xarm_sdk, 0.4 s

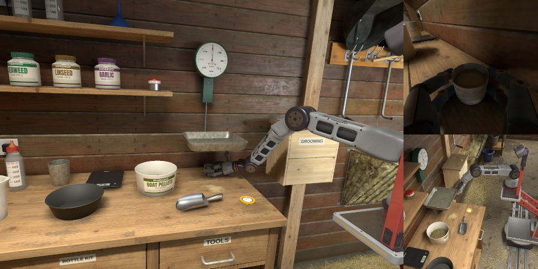R 993 454 28, 59 75 -29, 79 -62 0, 55, tips 18 -36 146, 18 35 146, -18 35 146, -18 -36 147. Base. Camera -234 833 520, 94 -25 -22, -24 -97 4
arm.set_servo_cartesian([992.9, 454.4, 27.8, 179.7, -73.0, 52.0])
arm.set_gripper_position(373)
arm.move_thumb(18.4, -36.2, 146.5)
arm.move_index(18.4, 35.1, 146.4)
arm.move_middle(-18.4, 35.4, 146.4)
arm.move_ring(-18.4, -36.3, 146.7)
base.move(0.0, 0.0, 0.0)

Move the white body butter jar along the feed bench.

arm.set_servo_cartesian([970.7, 434.8, 37.3, 179.7, -73.0, 52.1])
arm.set_gripper_position(272)
arm.move_thumb(18.4, -26.7, 145.1)
arm.move_index(18.4, 18.8, 143.4)
arm.move_middle(-18.4, 19.0, 143.3)
arm.move_ring(-18.4, -19.7, 143.9)
